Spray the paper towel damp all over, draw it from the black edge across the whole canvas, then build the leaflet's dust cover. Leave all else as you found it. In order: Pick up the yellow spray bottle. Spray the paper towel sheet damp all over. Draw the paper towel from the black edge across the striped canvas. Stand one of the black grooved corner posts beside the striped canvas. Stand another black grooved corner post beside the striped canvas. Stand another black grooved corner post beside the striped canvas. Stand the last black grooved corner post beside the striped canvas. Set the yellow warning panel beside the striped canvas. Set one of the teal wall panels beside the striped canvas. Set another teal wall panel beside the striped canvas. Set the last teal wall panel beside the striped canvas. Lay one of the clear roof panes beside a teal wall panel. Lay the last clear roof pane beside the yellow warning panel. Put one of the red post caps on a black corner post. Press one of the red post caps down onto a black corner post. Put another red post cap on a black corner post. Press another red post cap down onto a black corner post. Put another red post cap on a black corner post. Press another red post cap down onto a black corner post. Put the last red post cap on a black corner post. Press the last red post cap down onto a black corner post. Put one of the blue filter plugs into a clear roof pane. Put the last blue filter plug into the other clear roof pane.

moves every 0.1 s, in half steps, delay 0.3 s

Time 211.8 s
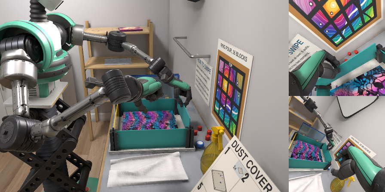C523 R502578420523588541541453578017t515524624i516569626m507544574r490540566l479539560e413588394 L541618498508600500400508496000t515458623i523447625m506447624r490457556l478458551e464555567

L500524500
L498520500
L498512500
hold
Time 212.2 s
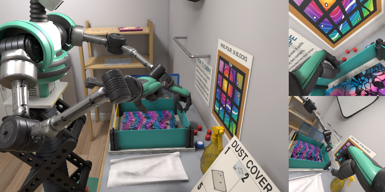C523 R502578420523588541541453578017t515524624i516569626m507544574r490540566l479539560e413588394 L541626498508600500400508496000t515458623i523447625m506447624r490457556l478458551e463558565

hold
Lt503469484i495521489m498519487
Lt501489496i499508497m499507496
Lt500501500i500499500m500499500
Lm500499500
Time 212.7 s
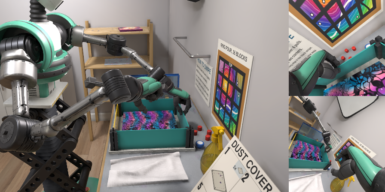C523 R502578420523588541541453578017t515524624i516569626m507544574r490540566l479539560e413588394 L541627497508600500400508496000t515458623i523447625m506447624r490457556l478458551e463559565

Lt500501500i499498500m500498500
Lt500502500i499498500
Lt500505500i500494500m500495500r500501501l500501501
Lt500507500m500495500r500502504
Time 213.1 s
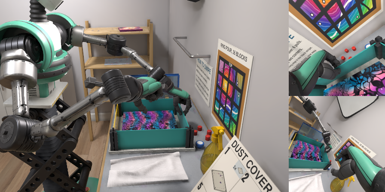C523 R502578420523588541541453578017t515524624i516569626m507544574r490540566l479539560e413588394 L541627497508600500400508496001t515461624i523445626m506444625r490457556l478458551e463559565

Lt500505500l501502505
Lr500501507l501501503
Lt500501501l501501506
Lr500500504
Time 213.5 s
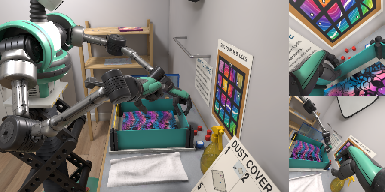C523 R502578420523588541541453578017t515524624i516569626m507544574r490540566l479539560e413588394 L541627497508600500400508496011t515466624i523440626m506440625r490459558l478459552e463559565

Lr500500502l500501504
Lr500500502
hold
L500494500t500499500
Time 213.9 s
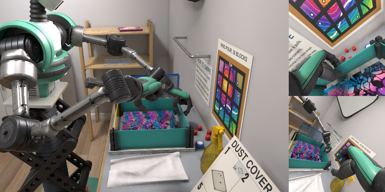C523 R502578420523588541541453578017t515524624i516569626m507544574r490540566l479539560e413588394 L541627497508600500400508496014t515468625i523439626m506439625r490459565l479461559e463559565

L500470500
L497446508500504502500
L485438536501520504500
L474442566505536507500e486458599
L463452589504548511500e472460617
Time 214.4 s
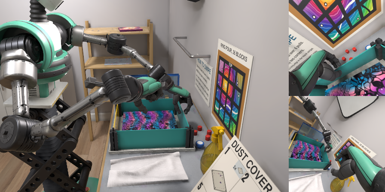C523 R502578420523588541541453578017t515524624i516569626m507544574r490540566l479539560e413588394 L541623497508600500400508496013t515467625i523439626m506439625r490459566l478461560e463558566

L460462598504554513500e460466617
L457466600504556513500e452472607
L457466600506556511500
L457464600506556511500
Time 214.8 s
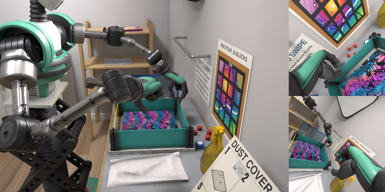C523 R502578420523588541541453578017t515524624i516569626m507544574r490540566l479539560e413588394 L535612512503600501403502523013t515467625i523439626m506439625r490459566l478461560e461551583

L457468600506556513500
L457466600504556513500
L457468600504556513500
L457468600506556513500
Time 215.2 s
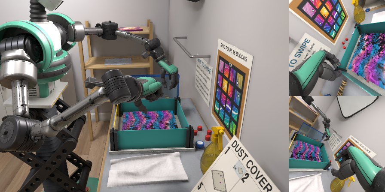C523 R502578420523588541541453578017t515524624i516569626m507544574r490540566l479539560e413588394 L526605533497600506420494560013t515467625i523439626m506439625r490459566l478461560e450546603

L457468600506556513500
L457466600506556513500e474486522
L458470598506556513500e481484515
L458480594506554511500
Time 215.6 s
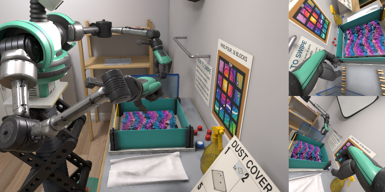C523 R502578420523588541541453578017t515524624i516569626m507544574r490540566l479539560e413588394 L517598554493599512450486586013t515467625i523439626m506439625r490459566l478461560e440545614

L462496583504548511500
L476516555502530509500
L491530525503514505500
L499528508
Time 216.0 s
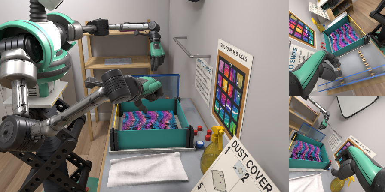C523 R502578420523588541541453578017t515524624i516569626m507544574r490540566l479539560e413588394 L509593574492598519488480597013t515467625i523439626m506439625r490459566l478461560e436543618

L500518502502502502500
L498508500
hold
hold
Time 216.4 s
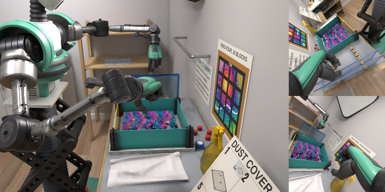C523 R502578420523588541541453578017t515524624i516569626m507544574r490540566l479539560e413588394 L507598579491597521498479598013t515467625i523439626m506439625r490459566l478461560e435544618

hold
L500518500
L500536500
L500542500
L500538500
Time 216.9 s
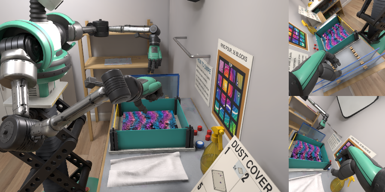C523 R502578420523588541541453578017t515524624i516569626m507544574r490540566l479539560e413588394 L507599579490597521499478598013t515467625i523439626m506439625r490459566l478461560e435545618

L500532500
L500524500
L500514500
hold
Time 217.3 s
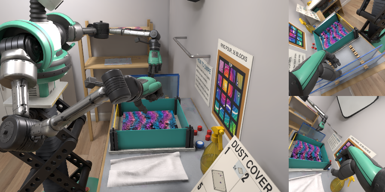C523 R502578420523588541541453578017t515524624i516569626m507544574r490540566l479539560e413588394 L507607579490597521499479598013t515467625i523439626m506439625r490459566l478461560e436548617

hold
hold
Lt500494500i500506500m500504501
hold
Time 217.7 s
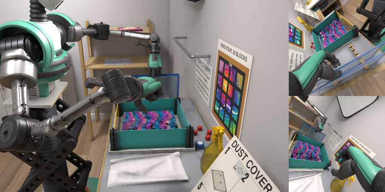C523 R502578420523588541541453578017t515524624i516569626m507544574r490540566l479539560e413588394 L507610579490597521499479598013t515467625i523439626m506439625r490459566l478461560e436549617

Lt500494500i500506500m500505500
Lt500494499i500507499m500506499
Lm500506499
Lt500499500i500501500m500505500
Lt502479492i497509496m499507496r500500499l500500499
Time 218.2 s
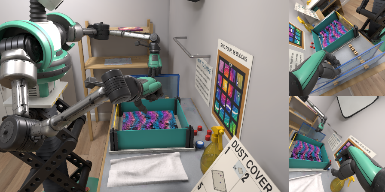C523 R502578420523588541541453578017t515524624i516569626m507544574r490540566l479539560e413588394 L507610579490597521499479598002t515461625i524445626m506443626r490459566l478461560e436549617

Lt505461479i495518491m499515490r500500497l501500497
Lt508450465i494525486m498522484
L500492500496500499500t509452466i494525486r500500497l501499497
L500480502492500499500r500500497l501499497
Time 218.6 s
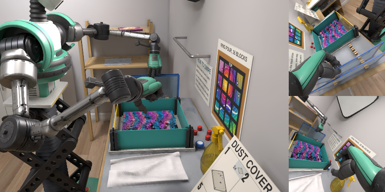C523 R502578420523588541541453578017t515524624i516569626m507544574r490540566l479539560e413588394 L507610579490597521499479598000t515460625i523447626m506446626r490459566l478461559e436549617

L499472504484500499500t508453467e493490507
L499472506474500499500r500500497l500500498
L499476506472500499500
L499484506476500500500r499500497l500500498
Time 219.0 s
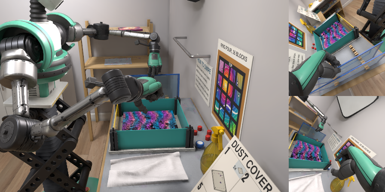C523 R502578420523588541541453578017t515524624i516569626m507544574r490540566l479539560e413588394 L507608579491598517499483599000t515458624i523447625m506447625r490459562l479460555e435549617

L499488504484500499500
L500494502490500500500
L500496500t508454468r500499498l500499499
hold
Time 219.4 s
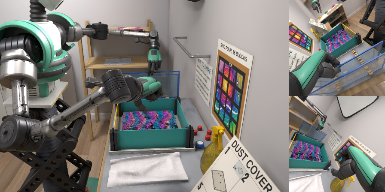C523 R502578420523588541541453578017t515524624i516569626m507544574r490540566l479539560e413588394 L507604580491600498499501600000t515458624i524447626m506447625r490460559l479460553e433549619

hold
hold
L498470500r500498499l500499499
L499446494500504498500
L503444474505514493500
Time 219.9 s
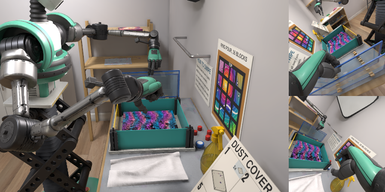C523 R502578420523588541541453578017t515524624i516569626m507544574r490540566l479539560e413588394 L507603580491599496499504600000t515458624i524447626m506447625r490459557l478459551e433549619

L505460450512524488500
L506472436515530486500
L506476432515530484500e528482481
L504480434515532484500
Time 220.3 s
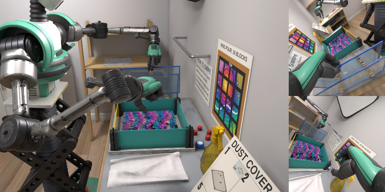C523 R502578420523588541541453578017t515524624i516569626m507544574r490540566l479539560e413588394 L507594576494600499505502600000t515458624i524447626m506447625r490457556l478458551e435546618

L504480434517532485500
L504482434517532485500
L506482434515530484500
L506484436515530484500
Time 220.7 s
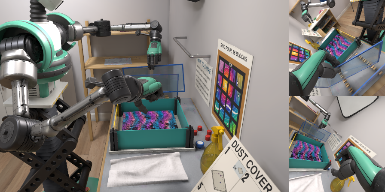C523 R502578420523588541541453578017t515524624i516569626m507544574r490540566l479539560e413588394 L509590565505600509524490596000t515458624i524447626m506447625r490457556l478458551e439544615

L504486436515532484500e533482465
L504488436515532484500e534480461
L504490434515532484500e532482459
L504492434515532484500
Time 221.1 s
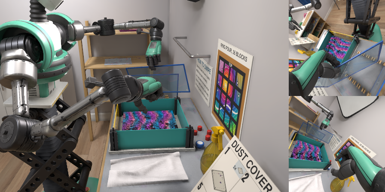C523 R502578420523588541541453578017t515524624i516569626m507544574r490540566l479539560e413588394 L510587551519597518543476587000t515458624i524447626m506447625r490457556l478458551e446542608

L504496436517532483500
L505498438517532483500
L503500438515532484500
L503502438515530484500
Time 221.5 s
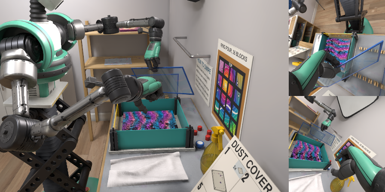C523 R502578420523588541541453578017t515524624i516569626m507544574r490540566l479539560e413588394 L512585538534591522559461571000t515458624i524447626m506446625r490457556l478458551e453538600

L504504436515530484500
L506506436515532484500e522486447
L505508438515532484500
L505508440515532483500
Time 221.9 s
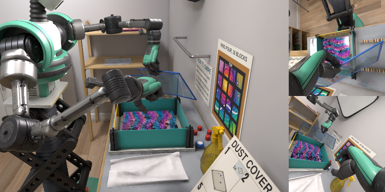C523 R502578420523588541541453578017t515524624i516569626m507544574r490540566l479539560e413588394 L513586523552583522568445548000t515458624i524447626m506446625r490457556l478458551e459536587

L503506438515532483500
L503508438517532485500
L505510442515530484500
L504520456510522488500
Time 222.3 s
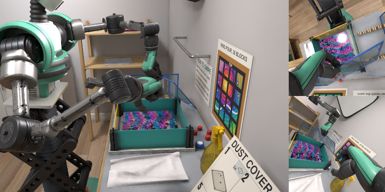C523 R502578420523588541541453578017t515524624i516569626m507544574r490540566l479539560e413589394 L515587511564575518570434528000t515458624i524447626m506446625r490457556l478458551e462535579

L501528474508514491500
L500524488
L499514494500504498500e501500492
hold
